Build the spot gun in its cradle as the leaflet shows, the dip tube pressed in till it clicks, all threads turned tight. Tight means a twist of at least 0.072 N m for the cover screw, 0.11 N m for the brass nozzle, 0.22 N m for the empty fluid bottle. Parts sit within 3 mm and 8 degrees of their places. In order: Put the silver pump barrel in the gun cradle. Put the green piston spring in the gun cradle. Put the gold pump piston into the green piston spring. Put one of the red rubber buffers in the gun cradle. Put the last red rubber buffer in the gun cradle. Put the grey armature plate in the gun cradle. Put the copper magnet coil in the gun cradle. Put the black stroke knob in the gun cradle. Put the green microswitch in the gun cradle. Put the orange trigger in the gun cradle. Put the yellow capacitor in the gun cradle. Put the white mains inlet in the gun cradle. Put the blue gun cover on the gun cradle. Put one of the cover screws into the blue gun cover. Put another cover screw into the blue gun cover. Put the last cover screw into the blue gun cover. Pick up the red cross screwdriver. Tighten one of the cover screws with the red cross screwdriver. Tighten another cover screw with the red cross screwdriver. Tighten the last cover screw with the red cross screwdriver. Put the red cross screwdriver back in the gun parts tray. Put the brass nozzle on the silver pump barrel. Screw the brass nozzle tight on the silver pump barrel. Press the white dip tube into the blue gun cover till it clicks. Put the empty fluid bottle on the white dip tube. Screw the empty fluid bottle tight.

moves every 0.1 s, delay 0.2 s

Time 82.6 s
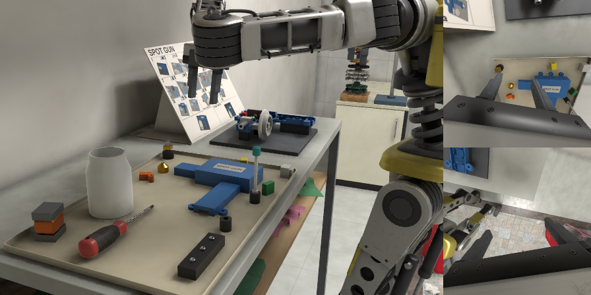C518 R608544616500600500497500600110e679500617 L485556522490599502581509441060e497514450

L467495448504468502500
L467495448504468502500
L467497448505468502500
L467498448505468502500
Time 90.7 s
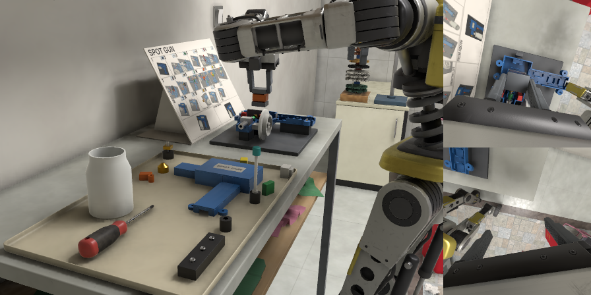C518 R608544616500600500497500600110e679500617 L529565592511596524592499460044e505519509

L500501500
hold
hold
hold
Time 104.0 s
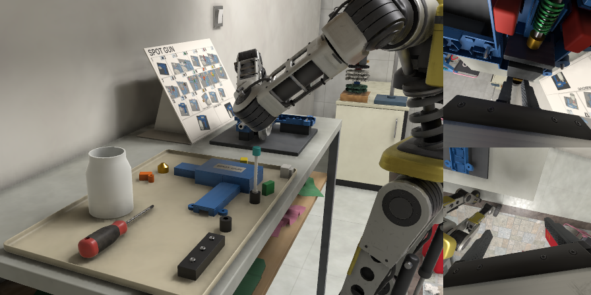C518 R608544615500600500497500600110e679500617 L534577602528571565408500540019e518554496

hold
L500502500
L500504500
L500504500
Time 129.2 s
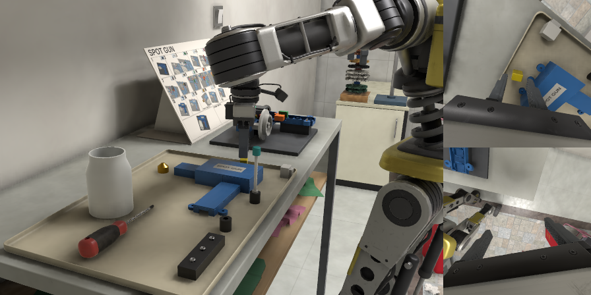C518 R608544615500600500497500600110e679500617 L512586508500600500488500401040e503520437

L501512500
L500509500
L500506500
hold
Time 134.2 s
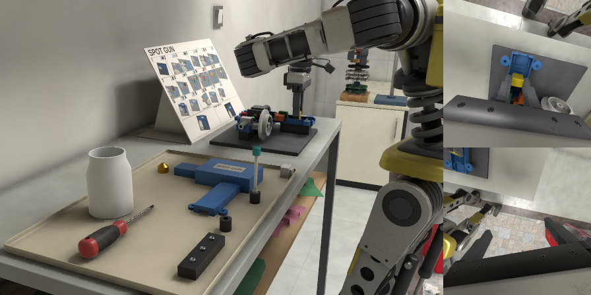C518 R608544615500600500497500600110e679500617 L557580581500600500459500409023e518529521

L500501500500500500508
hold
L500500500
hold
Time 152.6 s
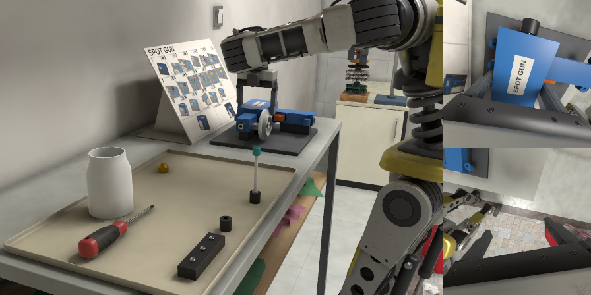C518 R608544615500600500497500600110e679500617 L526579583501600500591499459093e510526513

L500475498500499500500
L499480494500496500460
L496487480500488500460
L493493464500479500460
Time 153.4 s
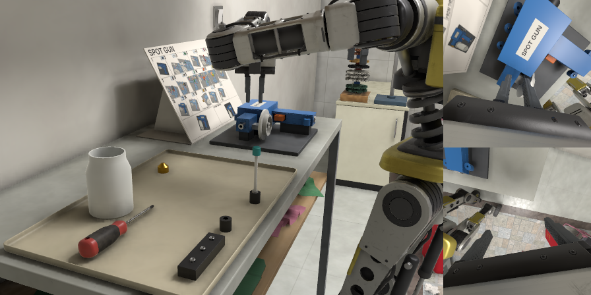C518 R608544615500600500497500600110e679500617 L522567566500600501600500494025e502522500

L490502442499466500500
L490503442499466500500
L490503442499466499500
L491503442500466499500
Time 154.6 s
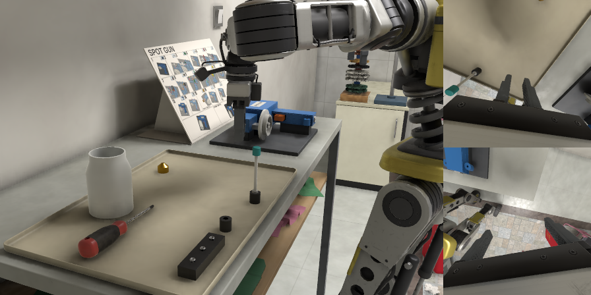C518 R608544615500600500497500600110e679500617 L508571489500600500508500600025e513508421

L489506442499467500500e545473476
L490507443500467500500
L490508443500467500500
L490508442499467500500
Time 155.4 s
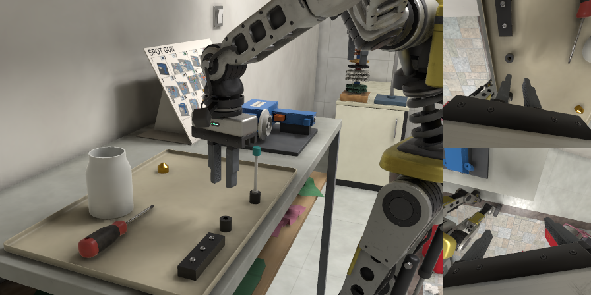C518 R608544616500600500497500600110e679500617 L498578438501600501418500557025e546485403

L493516461500478500500
L496515477499487500500
L498510489499493500500
L499505495
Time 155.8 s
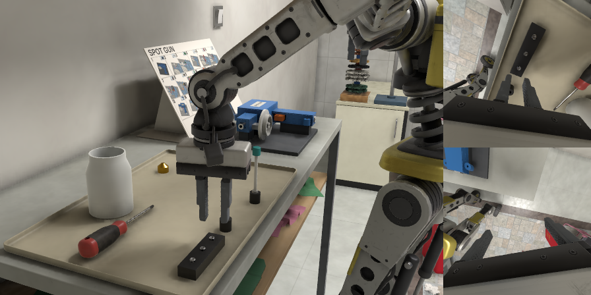C518 R608544615500600500497500600110e679500617 L494585419501600501402501520025e549486401

L500502498500499500500
hold
hold
L499507500499500501500
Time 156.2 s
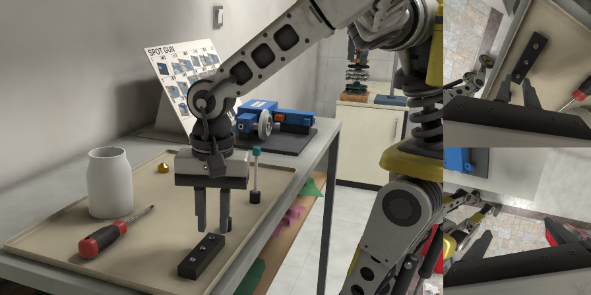C518 R608544615500600500497500600110e679500617 L494587416501600501401501516025e548487401

L499512500
L500509500
L500504499
hold
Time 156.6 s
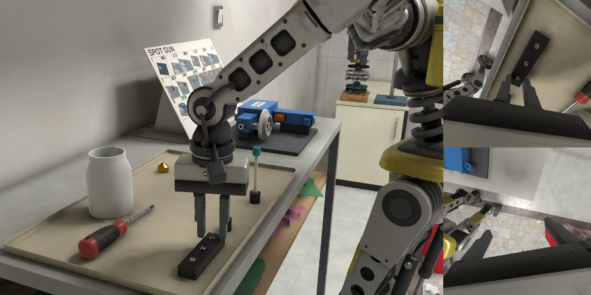C518 R608544615500600500497500600110e679500617 L494590417500600500401500516025e546487402

hold
L500501500500500500483
hold
hold
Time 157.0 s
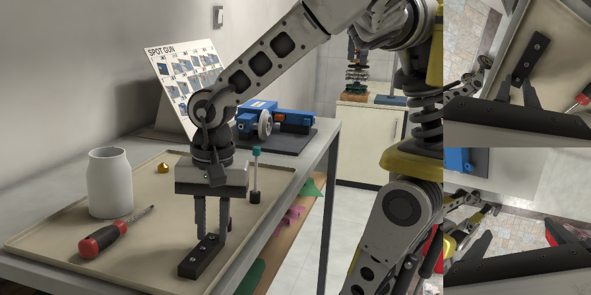C518 R608544616500600500497500600110e679500617 L494591416500600500401500516022e546488402

L500501500500500500497
hold
hold
L500498500
L500496501
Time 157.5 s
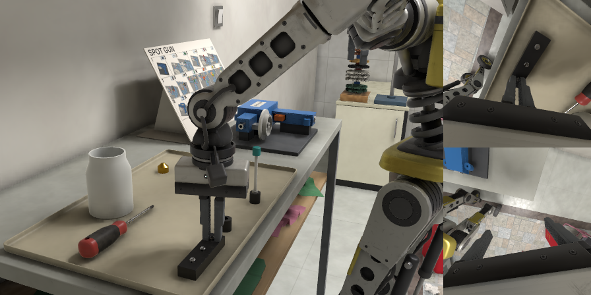C518 R608544616500600500497500600110e679500617 L494591416500600500401500515008e546488402

L500494500
L500493500
L500491500
L500487501500501500500
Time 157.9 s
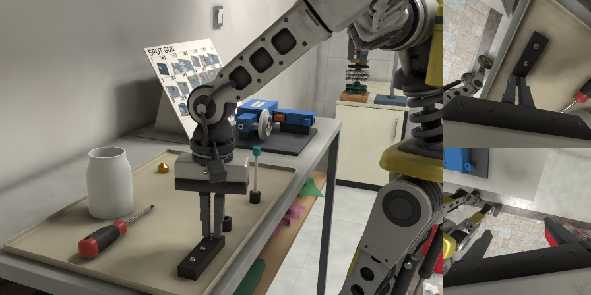C518 R608544616500600500497500600110e679500617 L494589416500600500401500515008e547487402

L500479505500504500500
L501472510500509500500
L503475522500519500500e511495499
L503481533500528500500
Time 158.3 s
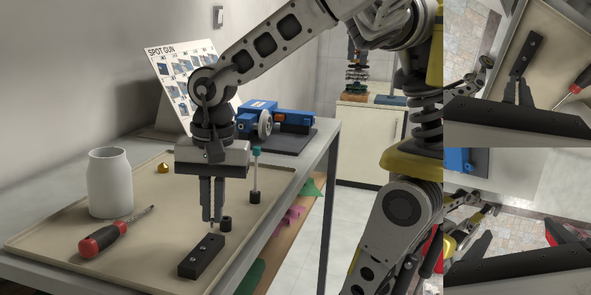C518 R608544615500600500497500600110e679500617 L494581418500600500402500520008e550485402

L503486539500532500500
L503488539500533500500
L503489539500533499500
L503490539500533499500
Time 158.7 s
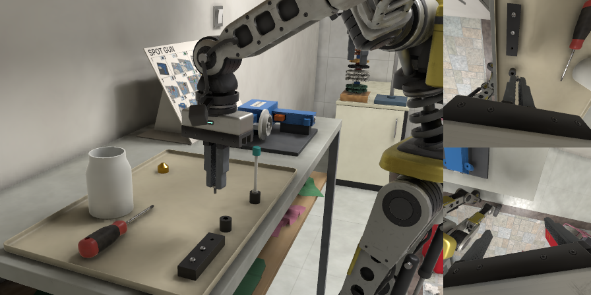C518 R608544616500600500497500600110e679500617 L496573432499600500419500559008e552483402

L504491539500533500500e485509502
L504492538500533500500
L503492538500533500500
L503492539500532499500
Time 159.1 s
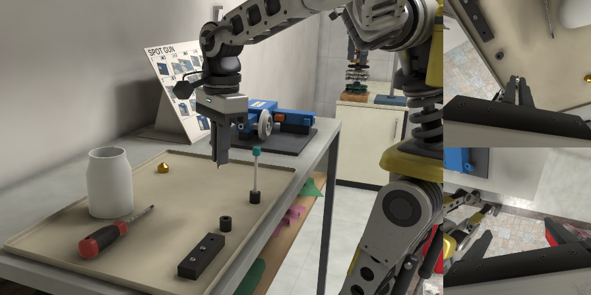C518 R608544615500600500497500600110e679500617 L497568450499600499458500591008e546485403

L503493539500532499500
L503494539500533500500
L503493539500533500500
L504493539500532500500
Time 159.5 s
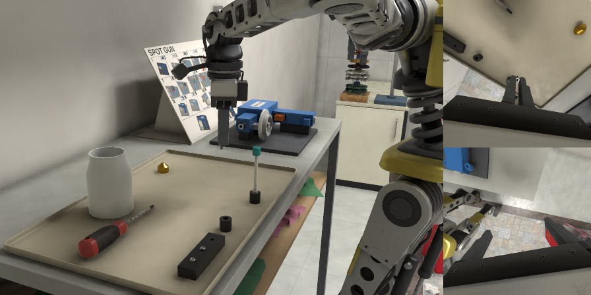C518 R608544616500600500497500600110e679500617 L499565467500600499508501600008e535490406

L504494539500532500500
L503495539500533499500
L502495538500533499500
L503495538500533500500
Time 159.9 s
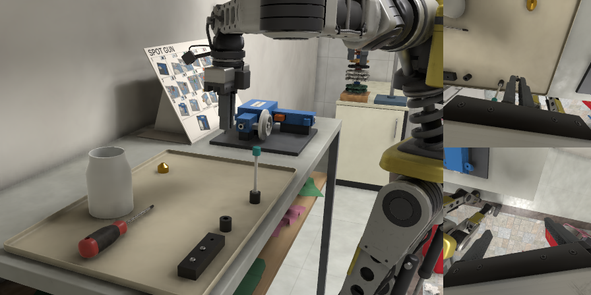C518 R608544615500600500497500600110e679500617 L501562484499600499555501583008e521500413

L504495539500532500500e472524534
L503495539500532500500e474519539
L503496539500533500500
L504497539500533500500
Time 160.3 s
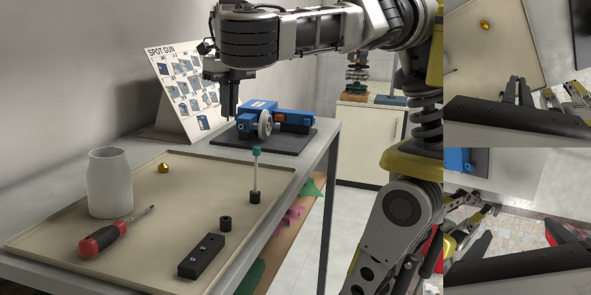C518 R608544615500600500497500600110e679500617 L503559501500600499589501546008e507512428

L504497538500533500500
L503497538500533500500
L503498539501533500500
L504498539500533499500e491497538
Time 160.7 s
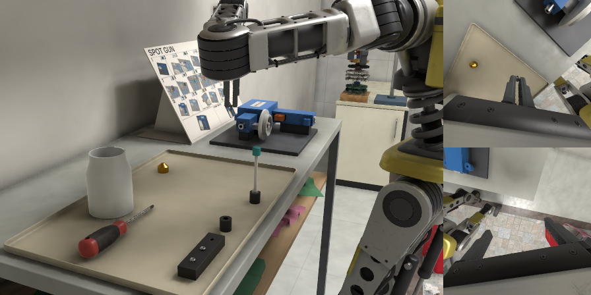C518 R608544615500600500497500600110e679501617 L504558518499600499600500496008e499519446

L503498538500532500500e493492538
L503499539501532500500e495491536
L504500539500533500500e497491536
L503500538500533500500
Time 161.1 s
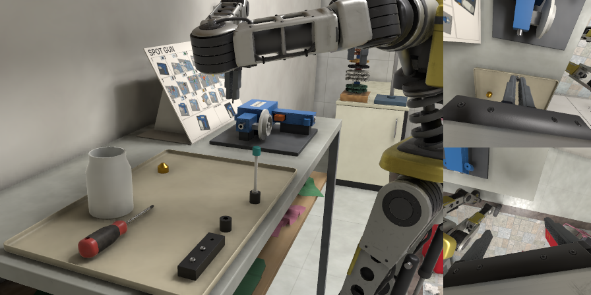C518 R608544615500600500497500600110e679500617 L506557536500600500586500449008e495519464

L503501539500533500500
L503502539500533500500
L504503539501533500500
L504506538501534500500
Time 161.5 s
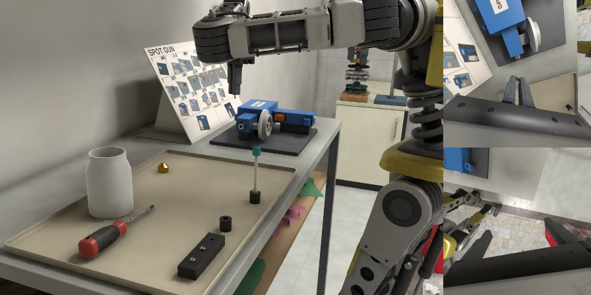C518 R608544615500600500497500600110e679500617 L508558553500600499550499413008e495516482

L503508538501534500500
L503510539500533500500
L503515538500532500500
L503520535501531500500
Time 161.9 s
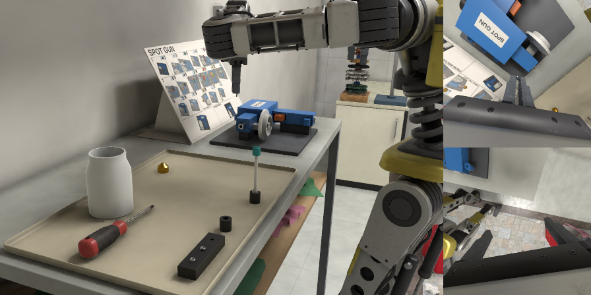C518 R608544615500600500497500600110e679500617 L509560570500600499501499400008e499516498

L502522524501522500500
L501520513501511500500
L500514505501505500500
L500509502
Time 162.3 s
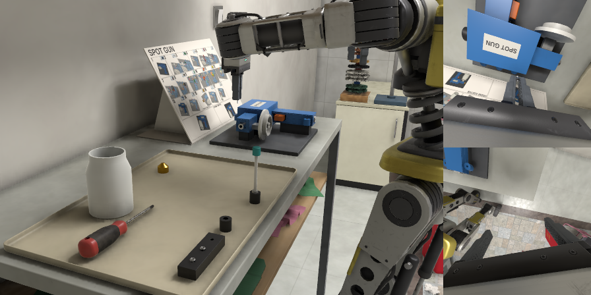C518 R608544616500600500497500600110e679500617 L511569583500600499463499407008e506518511

L500505502500501500500
hold
hold
hold
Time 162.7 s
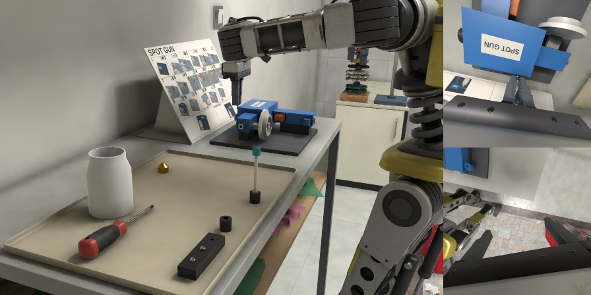C518 R608544615500600500497500600110e679500617 L511572584500600500460500408008e508520512

hold
L500502500
L500504500501500501500
L500506500
L500507500
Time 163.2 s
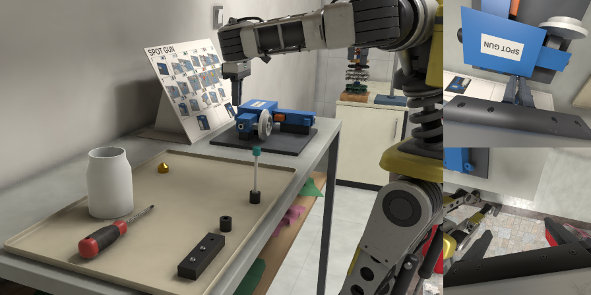C518 R608544616500600500497500600110e679500617 L511573584500600500460500408008e508520512

L500508500
L500507500e500500500
L500505500
L500504500
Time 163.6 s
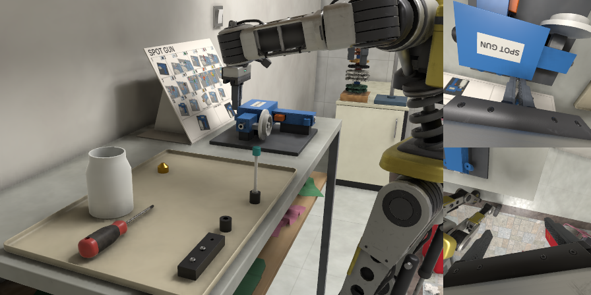C518 R608544616500600500497500600110e679500617 L511576584499600501460500408008e508521512

hold
hold
hold
L500501500
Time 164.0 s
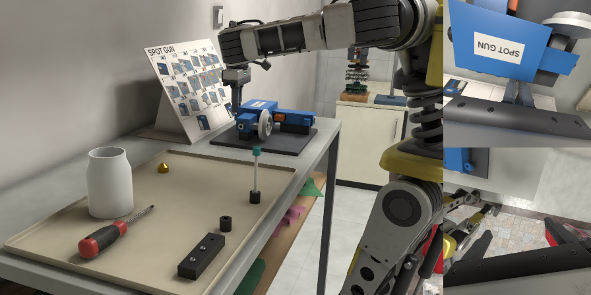C518 R608544615500600500497500600110e679500617 L511578584499600501460500408008e508521512

L500503500
L500504500
L500503500
hold
hold
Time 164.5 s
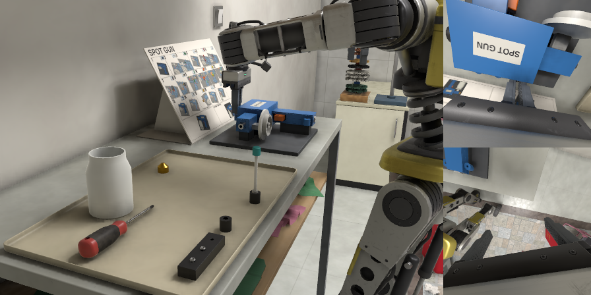C518 R608544615500600500497500600110e679500617 L511578584499600501460500408008e508522512

hold
L500500500
L500499500
L500498500
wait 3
L500499500
L500502499500500500507
hold
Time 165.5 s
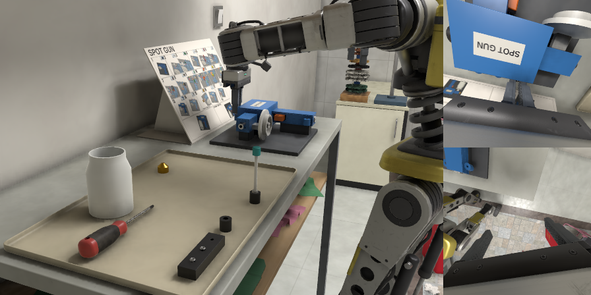C518 R608544616500600500497500600110e679500617 L511578584499600501460500408008e508522512

L500501500
hold
hold
L500488500
L500477500
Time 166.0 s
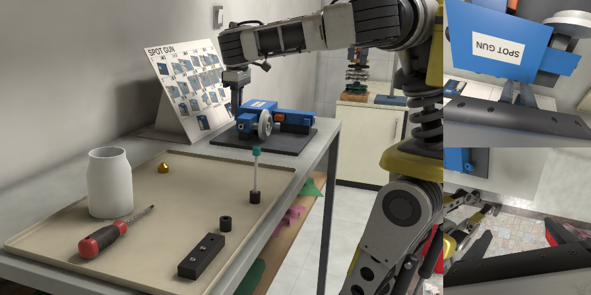C518 R608544615500600500497500600110e679500617 L511579584499600501460500408015e508522512

L500476498500499500500
L500481494500496500510
L498487482500485499500
L496494470500475499500
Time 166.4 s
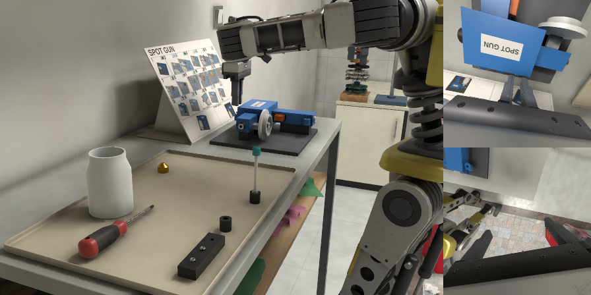C518 R608544615500600500497500600110e679500617 L511571584499600501460500408015e507519511

L496498462500470500500e483502465
L496499460500468500500
L496499460499467499500
L495500459499467499500
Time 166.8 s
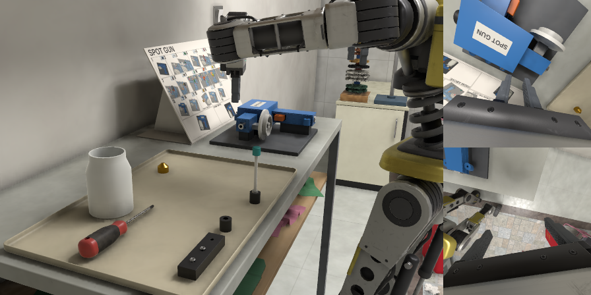C518 R608544615500600500497500600110e679500617 L509567572499600501492501400025e501519500

L495501459500467500500
L496501459500466500500
L496501459499466500500
L496501460500467500500
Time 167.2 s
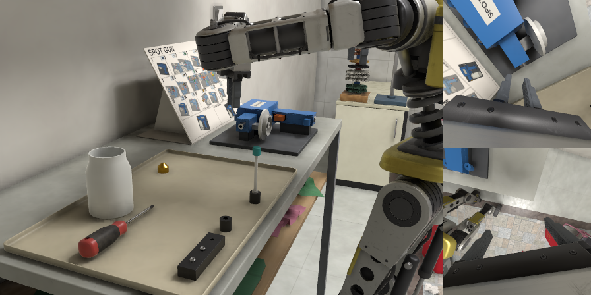C518 R608544616500600500497500600110e679500617 L507567554499600501541501409025e496521483

L496502460500467499500
L496502460500467499500e503494458
L496502460500467500500
L496502459499467500500
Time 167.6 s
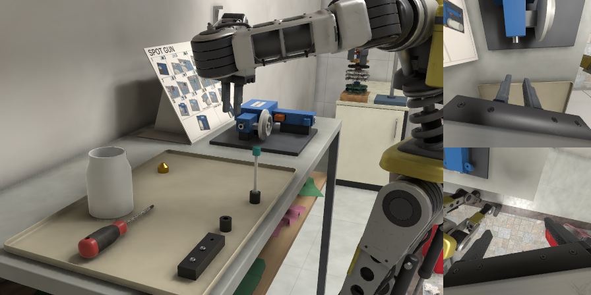C518 R608544616500600500497500600110e679500617 L505568536499600501581501441025e495521465

L496502459499467499500
L495502460500467499500
L495502460500467500500
L496503459500467500500
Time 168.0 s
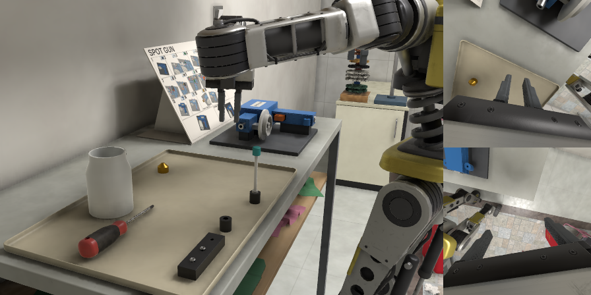C518 R608544615500600500497500600110e679500617 L503569518499600500599501488025e499518446

L496503459500467500500
L496503460500467500500
L496503460500467500500
L496503459500467500500
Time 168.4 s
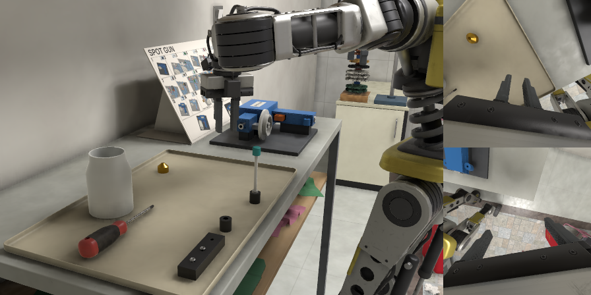C518 R608544615500600500497500600110e679500617 L501570500499600500592500538025e507512428

L495503459500467500500
L496504460500468499500
L496504460500468499500
L496504459500467500500e530483483
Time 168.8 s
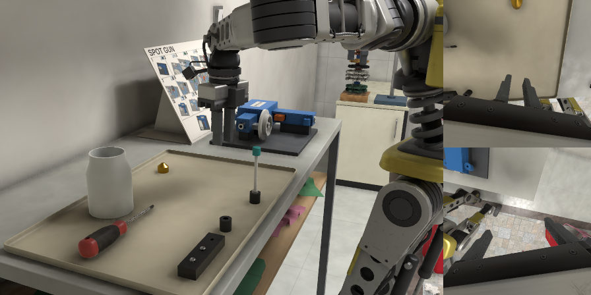C518 R608544615500600500497500600110e679500617 L499571482499600500562500579025e520502414

L496504459500467500500e529485486
L495504460500467500500e527486488
L496505460500467500500e525488491
L495505460500468500500
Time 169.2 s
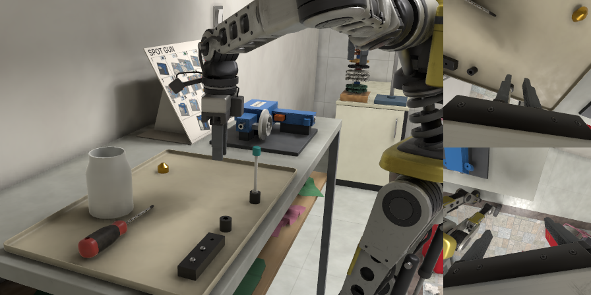C518 R608544615500600500497500600110e679500617 L497573464500600501516499599025e533494406

L496506459500468500500
L496506459500467500500
L496506459500467500500
L496507460499468500500e512497497
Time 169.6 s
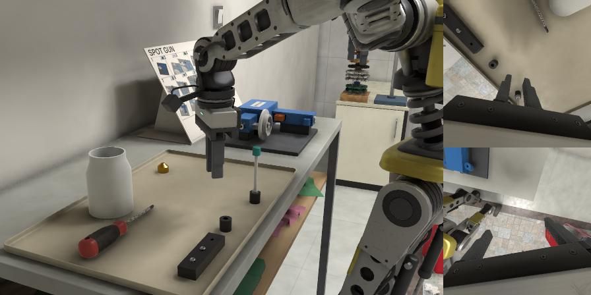C518 R608544615500600500497500600110e679500617 L494575446500600501466499594025e543488403

L496508460499468500500e510500497
L495508460500467500500
L496510459500467500500
L496513461500469500500
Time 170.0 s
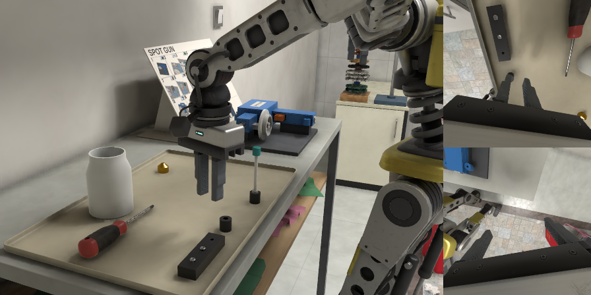C518 R608544616500600500497500600110e679500617 L492579428500600500424500565025e549487401

L497514470500476500500
L497513481500484500500
L498509489500491501500
L499505495500495501500
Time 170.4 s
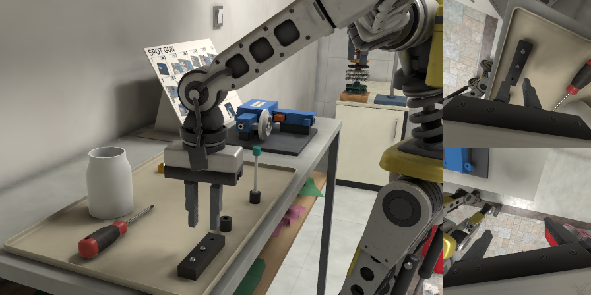C518 R608544615500600500497500600110e679500617 L490584412500600501403500525025e549488401

L500502498
L500501499
hold
hold
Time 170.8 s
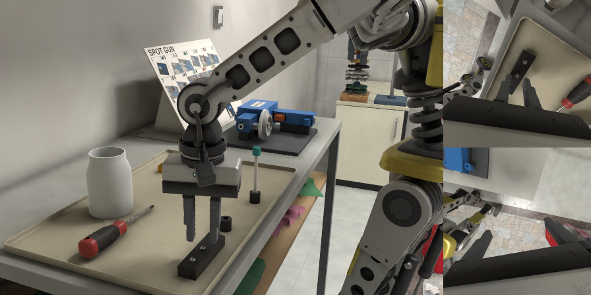C518 R608544615500600500497500600110e679500617 L490587408499600501401499515025e548489401

L500506501499500499500
L501512501
L501510500
L500504500
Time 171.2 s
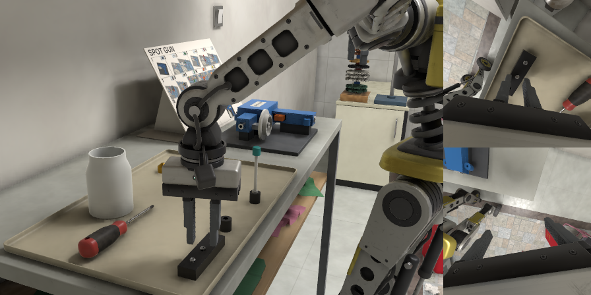C518 R608544616500600500497500600110e679500617 L490589408500600500401500516025e547489401

hold
hold
L500500500500500500482
hold
hold
